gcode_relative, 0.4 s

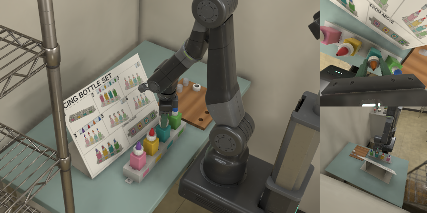R 338 -56 128, 0 0 -100, 51 -86 0, 34. Base. Camera -210 1024 1242, 35 -67 -65, -86 -51 6

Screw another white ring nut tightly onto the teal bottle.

G91 G1 X0.4 Y0.7 Z-0.1 A0.0 B0.0 C-12.8 S49.0
